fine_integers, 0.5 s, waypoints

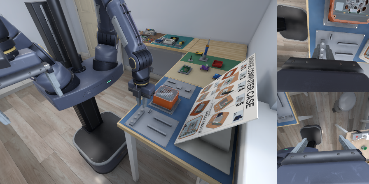R 363 -300 273, 0 0 -100, 0 -100 0, 110. L 446 29 62, 0 0 -100, 100 7 0, 19. Base. Camera 716 -312 484, -50 60 -62, 78 62 -4
36255,-30022,27301,-31403,12,28,11000,44600,2943,6247,-21423,-22950,-73,1946,0,0,0

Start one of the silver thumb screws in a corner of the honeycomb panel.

36246,-29931,27330,-31413,13,11,11000,44564,2962,4962,-21474,-22976,-34,1946,-1,1,0
